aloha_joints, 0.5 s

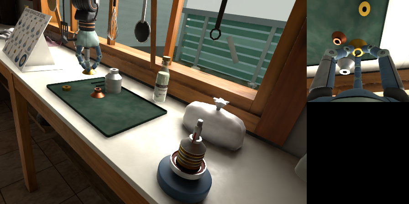R joints -48 23 99 -8 48 -31, 343 387 108, 6 7 -100, 11 99 7, 22, tips 0 -19 147, 16 10 147, -17 9 146. Torso joints 280. Base. Camera 326 -442 351, 34 84 -41, 94 -30 16
[-0.840, 0.407, 1.722, -0.134, 0.835, -0.541, 0.16, 0.000, -0.019, 0.147, 0.016, 0.010, 0.147, -0.017, 0.009, 0.146, 0.280, 0.000, 0.000, 0.000]

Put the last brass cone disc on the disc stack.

[-0.627, 0.100, 2.062, -0.182, 0.500, -0.176, 0.05, 0.000, -0.014, 0.145, 0.009, 0.005, 0.143, -0.010, 0.005, 0.143, 0.280, 0.000, 0.000, 0.000]
